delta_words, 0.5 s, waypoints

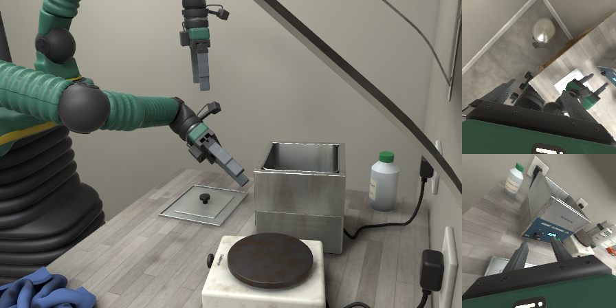R 1 371 849, 64 46 -62, -17 -70 -69, 54. L -93 195 1098, 0 100 0, 23 0 -97, 110. Camera 459, -2 35 94, 100 5 0

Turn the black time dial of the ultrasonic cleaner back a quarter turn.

R left 44 up 74 away 36 tipaway 0 L right 0 tipaway 0
